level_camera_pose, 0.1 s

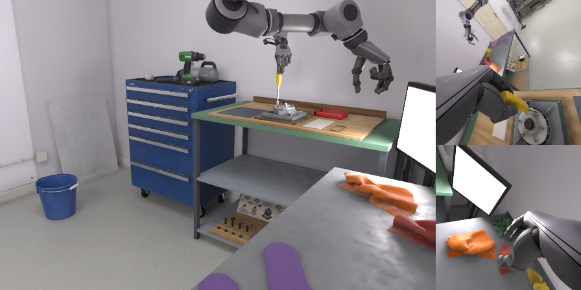R 441 124 1007, 0 100 0, 100 0 -3, 41, tips 15 19 124, 23 75 126, 5 75 125, -11 40 66, -27 38 59. L 321 138 1809, 5 100 1, 4 -1 100, 20, tips 16 -28 124, 22 -64 125, 5 -62 125, -12 -43 56, -28 -40 50. Base. Camera 1243, 0 29 96, 100 -1 0
R610531502500600500600500497041t500500500i500500500m500500500r500500500l500500500 L580535702505600501504499600020t500500500i500500500m500500500r500500500l500500500 B500500500

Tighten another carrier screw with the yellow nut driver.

R610531502500600500600500497042m500501500 L580533704505600502483499598006t505463484i498523491m500514494
